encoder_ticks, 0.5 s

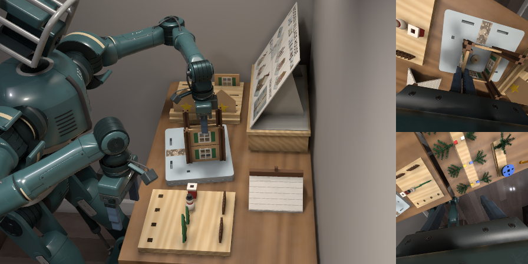R joints 117 62 -93 101 -73 108 -139, 423 -322 329, 0 0 -100, 0 -100 0, 84. L joints 87 55 -87 112 -91 91 78, 424 228 157, 0 0 -100, -36 93 0, 5. Torso joints 393. Base. Camera 902 -1099 1202, -28 75 -60, 95 31 -6
3378,2755,987,3193,1213,3273,465,84,3036,2669,1063,3320,1012,3088,2939,5,393,0,0,2048

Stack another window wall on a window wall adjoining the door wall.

3378,2754,987,3193,1213,3273,465,84,3032,2669,1061,3322,1005,3084,2940,24,393,0,0,2048
